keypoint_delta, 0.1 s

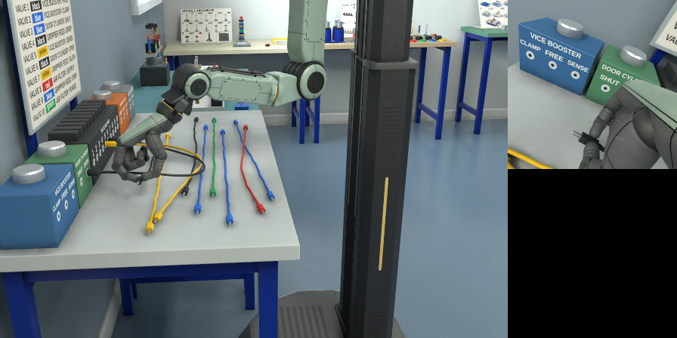R -271 460 1165, 0 96 -26, -100 -1 -2, 0, tips 22 41 129, 25 68 131, 8 53 78, -13 51 69. Base. Camera 1357, 0 35 94, 100 1 0

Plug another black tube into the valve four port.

R531490516482500501492499505t501511495i502490494m500500499r500500500 B500500500
